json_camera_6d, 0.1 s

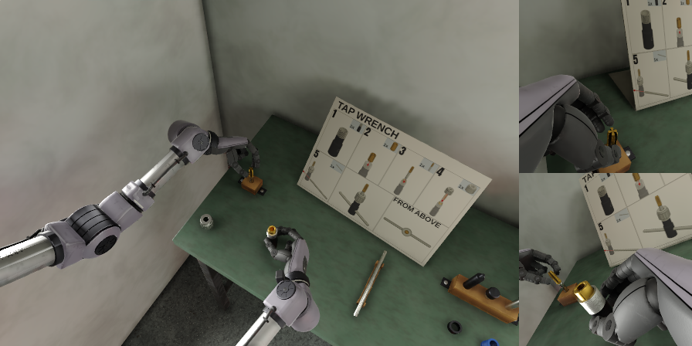R 39 170 1012, -63 -33 70, 71 -61 36, 22, tips 16 27 124, 22 63 125, 5 64 125, -12 43 56, -28 41 51. L -28 -13 1096, 44 76 48, -67 63 -38, 26, tips 15 -26 124, 22 -67 125, 5 -67 125, -11 -40 66, -27 -37 59. Base. Camera 1011, -2 -54 -84
{"right": {"position": [0.039, 0.170, 1.012], "rotation": [-0.304, -0.722, -0.622, 0.711, -0.606, 0.356], "gripper": 0.022, "thumb": [0.016, 0.027, 0.124], "index": [0.022, 0.063, 0.125], "middle": [0.005, 0.064, 0.125], "ring": [-0.012, 0.043, 0.056], "little": [-0.028, 0.041, 0.051]}, "left": {"position": [-0.028, -0.013, 1.096], "rotation": [0.596, 0.152, -0.789, -0.671, 0.634, -0.385], "gripper": 0.026, "thumb": [0.015, -0.026, 0.124], "index": [0.022, -0.067, 0.125], "middle": [0.005, -0.067, 0.125], "ring": [-0.011, -0.040, 0.066], "little": [-0.027, -0.037, 0.059]}, "base": [0.000, 0.000, 0.000]}

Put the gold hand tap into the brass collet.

{"right": {"position": [0.037, 0.179, 1.018], "rotation": [-0.302, -0.731, -0.611, 0.711, -0.600, 0.367], "gripper": 0.007, "thumb": [0.018, 0.066, 0.106], "index": [0.020, 0.042, 0.117], "middle": [0.005, 0.044, 0.115], "ring": [-0.012, 0.043, 0.056], "little": [-0.028, 0.041, 0.051]}, "left": {"position": [-0.027, -0.009, 1.097], "rotation": [0.597, 0.152, -0.788, -0.671, 0.633, -0.386], "gripper": 0.018, "thumb": [0.015, -0.030, 0.124], "index": [0.022, -0.062, 0.125], "middle": [0.005, -0.062, 0.125], "ring": [-0.011, -0.040, 0.065], "little": [-0.027, -0.038, 0.059]}, "base": [0.000, 0.000, 0.000]}
